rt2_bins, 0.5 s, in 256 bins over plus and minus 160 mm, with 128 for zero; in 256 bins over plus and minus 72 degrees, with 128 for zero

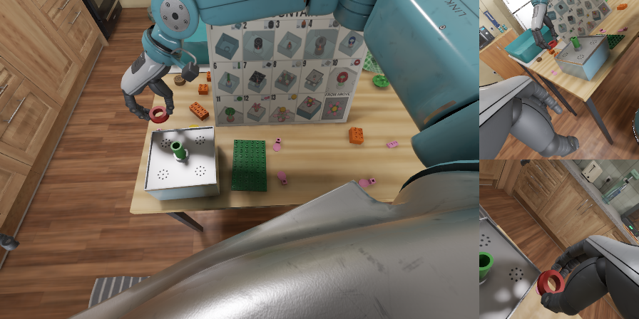R 502 26 147, 0 0 -100, 23 97 0, 34, tips 15 22 124, 24 71 125, 6 70 125. L 291 324 162, -14 -13 -98, -76 65 2, 28, tips 15 -17 124, 15 -77 126, 7 -43 74. Base. Camera 147 -26 490, 42 -19 -89, -41 -91 0

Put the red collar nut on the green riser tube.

0 69 131 158 128 128 158 205 128 128 128 128 128 128 128 128 128 128 128 128 128 128 128 181 128 128 128 128 128 128 128 128 128 128 128 128
